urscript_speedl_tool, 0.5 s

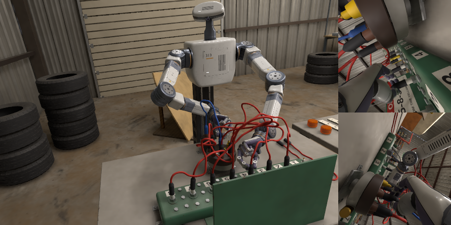R 198 523 958, -44 17 -88, 88 -11 -46, 11, tips 12 35 123, 23 61 126, 4 62 126, -10 43 56, -22 42 51. L 269 552 740, -9 24 -97, 99 9 -7, 11, tips 13 -35 124, 21 -61 125, 6 -62 126, -10 -43 56, -22 -42 51. Base. Camera 674, -3 37 93, 100 9 0

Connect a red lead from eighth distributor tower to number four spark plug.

speedl(in_tool([0.000, 0.000, 0.000, 0.00, 0.00, 0.00]), a=5) # right
rq_move(255) # right
set_thumb([-0.003, 0.000, -0.002]) # right
set_index([-0.001, -0.002, -0.002]) # right
set_middle([-0.001, -0.001, -0.002]) # right
set_ring([0.000, 0.000, 0.000]) # right
set_little([0.000, 0.000, 0.000]) # right
speedl(in_tool([-0.043, -0.019, -0.012, 0.02, -0.04, -0.02]), a=5) # left
rq_move(255) # left
set_thumb([0.000, 0.000, 0.000]) # left
set_index([0.000, 0.000, 0.000]) # left
set_middle([0.000, 0.000, 0.000]) # left
set_ring([0.000, 0.000, 0.000]) # left
set_little([0.000, 0.000, 0.000]) # left
set_base([0.000, 0.000, 0.000])
